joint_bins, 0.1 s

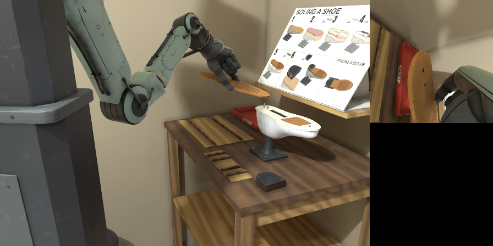R joints 24 17 109 -21 -80 -27, 591 -328 1005, -13 -56 -82, 97 -25 2, 53, tips 20 7 149, 20 104 150, 8 54 76, -14 52 67. Torso joints 693. Camera -494 -342 1236, 93 16 -33, 16 -99 -3

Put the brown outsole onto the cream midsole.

130 131 129 120 118 134 85 128 128 128 128 128 128 128 128 128 128 128 128 128
